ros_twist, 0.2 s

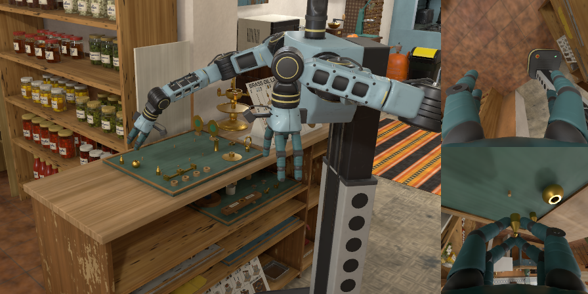R 614 -383 82, 47 -19 -86, 37 93 0, 11, tips 19 -12 131, 19 15 131, -19 7 128, -19 -5 128. L 263 429 335, 0 0 -100, 0 -100 0, 112, tips 19 66 131, 19 -66 131, -19 -66 131, -19 66 131. Base. Camera 552 1350 751, -15 -92 -37, -99 16 1

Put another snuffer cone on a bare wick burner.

right_twist: {linear: {x: -0.055, y: -0.062, z: 0.097}, angular: {x: 0.00, y: 0.00, z: -0.22}}
right_gripper: {position: 0.000}
right_thumb: {thumb_x: 0.000, thumb_y: 0.000, thumb_z: 0.000}
right_index: {index_x: 0.000, index_y: 0.000, index_z: 0.000}
right_middle: {middle_x: 0.000, middle_y: 0.000, middle_z: 0.000}
right_ring: {ring_x: 0.000, ring_y: 0.000, ring_z: 0.000}
left_twist: {linear: {x: 0.000, y: 0.000, z: 0.000}, angular: {x: 0.00, y: 0.00, z: 0.00}}
left_gripper: {position: 0.112}
left_thumb: {thumb_x: 0.000, thumb_y: 0.000, thumb_z: 0.000}
left_index: {index_x: 0.000, index_y: 0.000, index_z: 0.000}
left_middle: {middle_x: 0.000, middle_y: 0.000, middle_z: 0.000}
left_ring: {ring_x: 0.000, ring_y: 0.000, ring_z: 0.000}
cmd_vel: {linear: {x: 0.000, y: 0.000}, angular: {z: 0.00}}
